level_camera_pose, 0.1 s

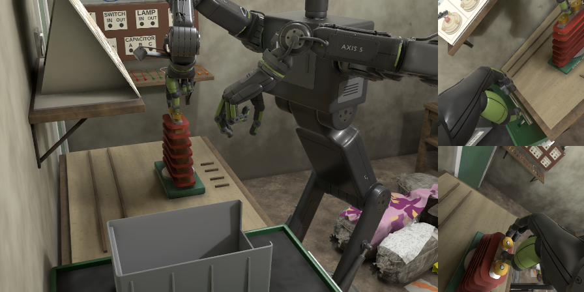R -121 412 1214, -1 100 1, -21 -1 98, 29, tips 17 27 124, 24 72 125, 6 70 125, -10 42 60, -22 40 55. L 44 377 962, 0 100 0, 100 0 4, 35, tips 15 -22 125, 24 -72 125, 6 -72 125, -10 -40 66, -21 -39 60. Base. Camera 630, 0 40 92, 100 1 0
R470603553499600501479499598029t500500500i500500500m500500500r500500500l500500500 L511594490500600500600500504035t500500500i500500500m500500500r500500500l500500500 B500500500

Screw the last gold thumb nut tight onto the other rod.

R470603554499600501463499593033t497495501i499499500r500498504l500501501 Li500501500r500500499l499500499
